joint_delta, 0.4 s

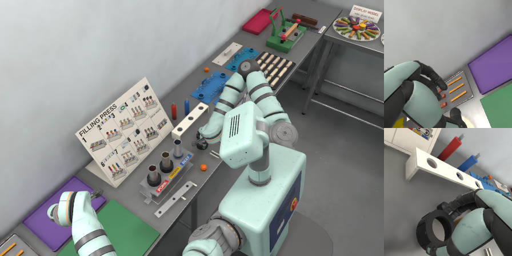R joints 116 63 -119 137 -155 100 -65, 432 -226 54, 2 -1 -100, 75 -67 2, 49, tips 13 10 104, 20 72 105, 5 72 105. L joints 52 122 -20 108 127 -83 61, 453 439 334, 0 0 -100, -97 -26 0, 21, tips 14 -16 90, 14 -62 92, 5 -37 63. Torso joints 179. Base. Camera -70 550 1181, 39 -54 -75, -81 -59 0

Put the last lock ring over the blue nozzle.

R643620535547613457308486t500512499i499493500m500493499 L499499501500499500500499t500500501m500500500 B500500500
